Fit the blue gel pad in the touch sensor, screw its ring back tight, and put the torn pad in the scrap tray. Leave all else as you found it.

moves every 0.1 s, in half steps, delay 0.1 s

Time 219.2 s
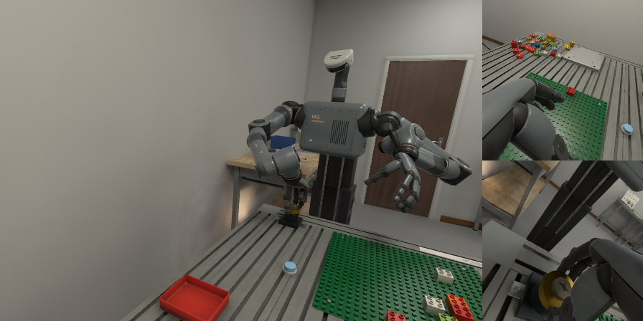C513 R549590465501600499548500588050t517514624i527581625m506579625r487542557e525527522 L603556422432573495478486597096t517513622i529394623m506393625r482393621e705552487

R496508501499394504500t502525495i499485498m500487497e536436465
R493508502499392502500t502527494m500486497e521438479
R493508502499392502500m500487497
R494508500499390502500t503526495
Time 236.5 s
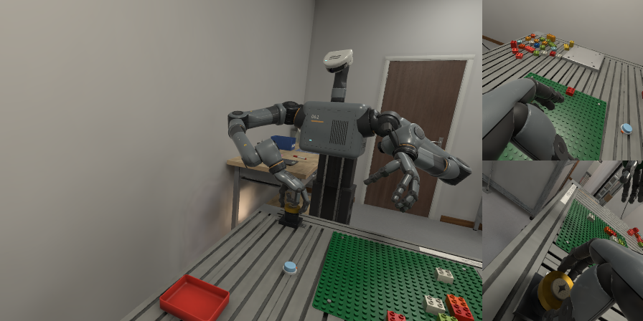C513 R548589465500600501582500443052t517513624i527581625m506581624r487540566e496523554 L602555423432573495478486597096t517513622i529394623m506393625r482393621e705552487

R502500499498492499500t501505500i500497500r500500501
R500500500498456501500t502523497i499491499m500492499r500501498
R499502502498416501500t503538491i499485497m500485496r500500497
R501502498500400500500t503539489i499481497m500483495r500500497
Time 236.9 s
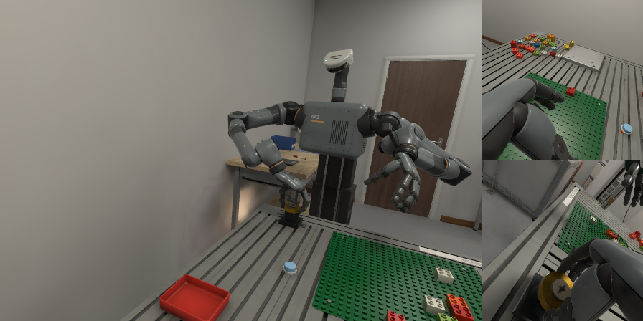C513 R548589465500600500593500463049t517514624i527581625m506579624r487541565e499526549 L602555423432573495478486597096t517513622i529394623m506393625r482393621e705552487

R501502498500396500500t503536490i498480497m500482495r500500497
R501502498498396501500t502532492i498481497m500484496r500500497
R500502500498396501500t502528494i499483498m500486497r500500497
R500504500499396502500t501523495i499486498m500488497r500500497
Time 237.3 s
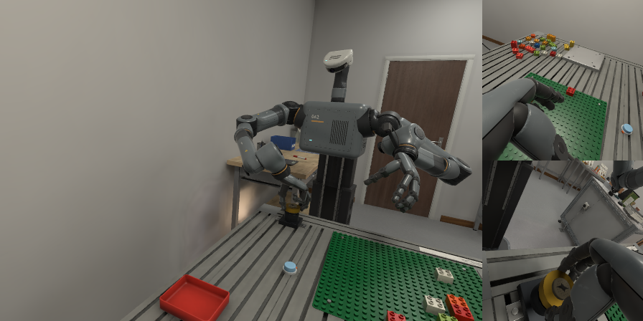C513 R548589464501600500595500530048t517516624i527581625m506579624r487541562e508527535 L602556422432574495478486597096t517513622i529394623m506393625r482393621e705552487

R498506499499396502500t501519497i499488499m500490498
R498506499499398502500t501516498i499490499m500492498r500501497
R496506501499396504500t501514498m500493498
R496506501499394504500m500492498
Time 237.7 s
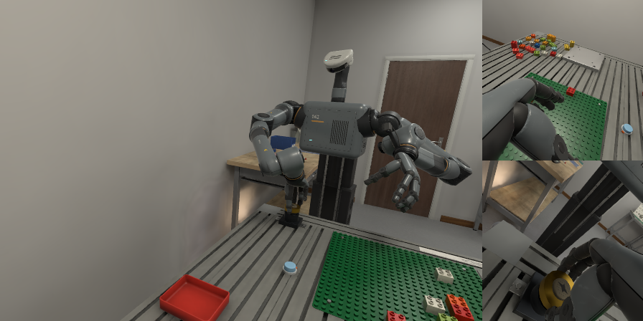C513 R549589464502600500546500589049t516515624i527581625m506579625r487541559e524523521 L602555422432573495478486597096t517513622i529394623m506393625r482393621e705552487

R494506498499396504500t502519497i499489499m500490498r500501499
R494506498498398501500t503523496i499487499m500489498
R494508500498396501500t503525495i499486498m500487497r500501499
R494508498498396501500
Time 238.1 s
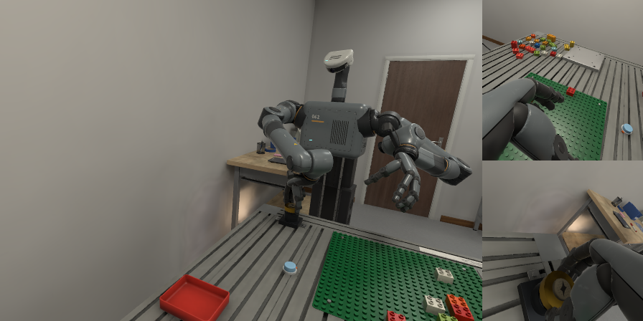C513 R549589465501600500469500595049t516515623i527581625m506579624r487542557e530515517 L603555423432573495478486597096t517513622i529394623m506393625r482393621e705552487

R494508498498396501500
R492508498498394501500m500488498
R492508498498396499500t503524496
R494508498500396500500
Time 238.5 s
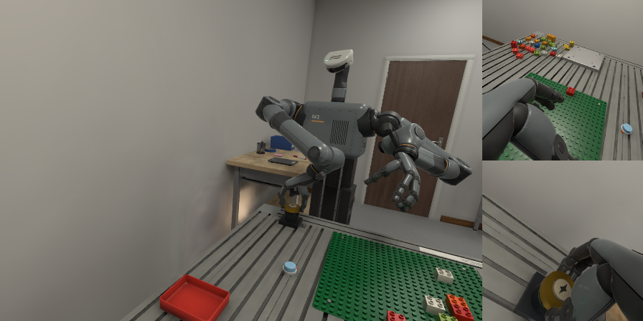C513 R549588465500600500410500544049t515514623i527580624m506578624r486543556e527505518 L603555423432573495478486597096t517513622i529394623m506393625r482393621e705552487

R494508498498396499500t504524496i499489499m500490498
R494508498498396499500t504523496
R496510499499398498500i499490499m500491498e460456542
R496510499499396498500t503522496
